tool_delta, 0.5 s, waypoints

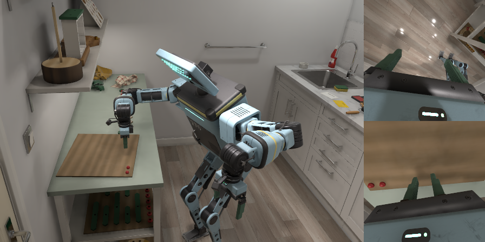R -281 912 1432, 0 100 1, -17 -1 99, 32. L 190 763 816, 0 100 0, -55 0 84, 110. Base. Camera 977, 2 47 88, 100 -4 0

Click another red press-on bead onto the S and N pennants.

R491355507500500500500 L500500500500500500500 B500500500
